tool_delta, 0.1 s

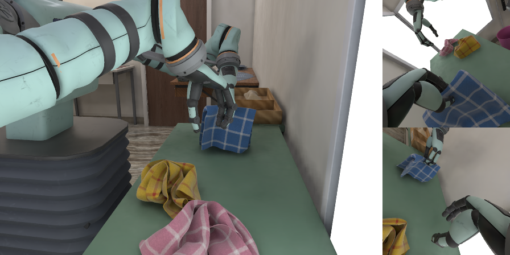R 30 143 493, 0 100 0, 84 0 54, 38, tips 12 14 105, 18 65 105, 3 65 106. L 87 177 739, 0 100 0, -4 0 100, 1, tips 13 -35 102, 18 -48 104, 3 -49 104. Base. Camera 297, 0 29 96, 100 1 0

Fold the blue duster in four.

R500500500500500500501t500500500i500500500m500500500 L497507483500500485499t501490496i499508497m500502499 B500500500
